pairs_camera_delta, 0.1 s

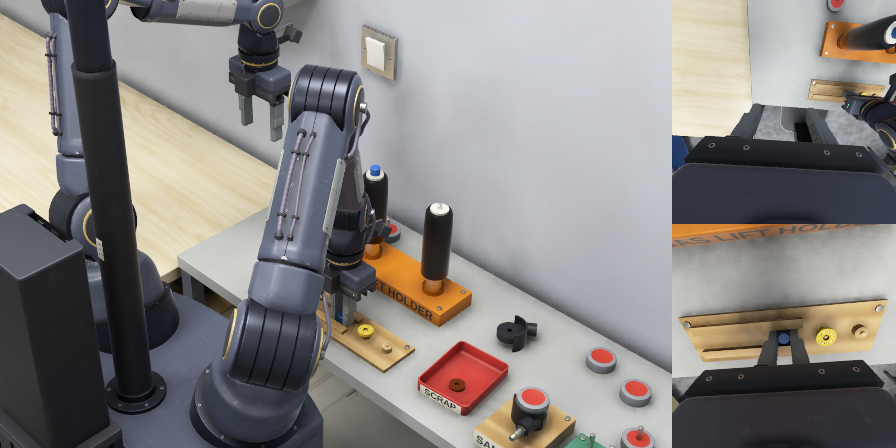R 11 159 1878, -1 82 58, 71 41 -57, 17. L -131 -173 1887, -1 81 58, 71 42 -57, 66. Base. Camera 1240, 1 -81 -58

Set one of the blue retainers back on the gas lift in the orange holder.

R: position x=+0 y=-5 z=-4 rotation rx=+0.1 ry=+0.0 rz=+0.0 grip=-17 | L: position x=+0 y=+0 z=+0 | base forward=+0 left=+0 turn_left=+0.0
